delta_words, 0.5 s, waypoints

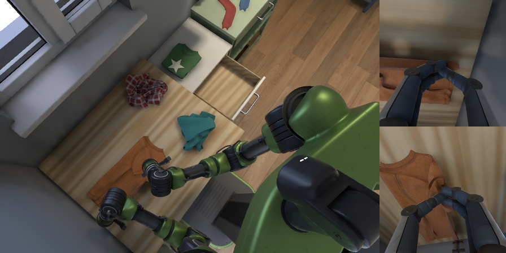R -126 1066 106, -3 100 3, 62 4 -79, 0, tips 0 -4 141, 12 6 144, -12 6 144. L -289 1100 -74, 0 100 0, -64 0 -77, 0, tips 0 0 140, 12 -3 144, -12 -2 144. Base. Camera 1918, 3 96 28, 100 -3 0

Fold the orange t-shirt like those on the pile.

R left 2 up 1 away 2 tipaway 0t500515492i500486494m500485493 L left 2 up 1 tipaway 0t500486492i500512494m500514493 B500500500
